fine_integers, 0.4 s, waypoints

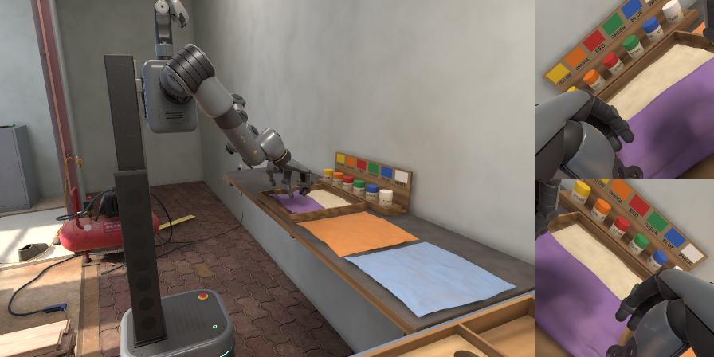R 411 -359 883, 6 1 -100, 100 6 6, 28, tips 17 24 123, 26 69 125, 6 69 124, -13 40 67. L 423 -181 879, 7 -1 -100, -99 8 -7, 28, tips 17 -25 123, 26 -69 125, 6 -69 124, -13 -40 67. Base. Camera -104 -1340 1218, 37 90 -25, 92 -39 -1
41077,-35907,88319,21201,22592,738,2820,1666,2444,12336,2555,6920,12458,560,6909,12423,-1309,4009,6663,42341,-18071,87852,-21068,22765,-840,2788,1718,-2507,12332,2556,-6949,12513,560,-6941,12405,-1309,-4009,6673,0,0,0

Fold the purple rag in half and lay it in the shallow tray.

39966,-34953,82325,21374,22102,986,2836,1691,2431,12303,2546,6928,12456,560,6917,12419,-1308,4006,6593,41341,-17653,82033,-20547,22883,-1229,2807,1704,-2380,12403,2552,-6994,12467,560,-6948,12402,-1308,-4007,6605,5,-1,3
